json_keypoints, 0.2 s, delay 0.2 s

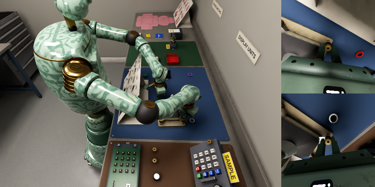R 534 -294 63, 0 0 -100, 60 -80 0, 20. L 439 -103 64, 1 0 -100, 1 100 0, 20. Base. Camera 215 -793 848, 11 69 -71, 98 -20 -5
{"right": {"points": [534.0, -293.8, 182.9, 522.3, -278.2, 62.8, 546.1, -310.1, 62.9]}, "left": {"points": [438.2, -102.6, 184.1, 439.0, -83.0, 64.1, 438.7, -122.8, 64.2]}, "base": [0.0, 0.0, 0.000]}

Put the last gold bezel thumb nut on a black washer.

{"right": {"points": [534.2, -293.0, 181.3, 520.2, -269.9, 61.2, 548.2, -316.9, 61.4]}, "left": {"points": [438.6, -102.0, 182.9, 439.6, -75.3, 62.8, 437.0, -130.1, 63.1]}}
